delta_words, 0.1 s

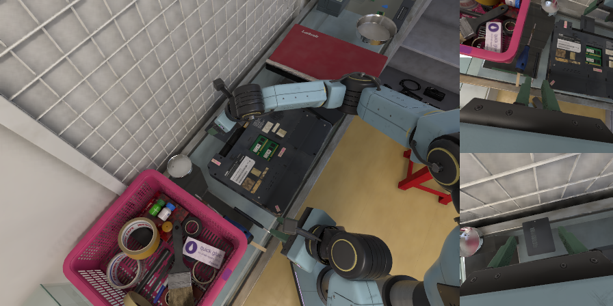R -64 681 435, -42 86 29, 57 0 82, 85. L 85 606 91, -47 82 34, 58 -1 82, 22. Camera 734, -4 90 43, 100 5 0

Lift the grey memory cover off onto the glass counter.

R right 18 up 37 near 13 tipaway 0 L right 0
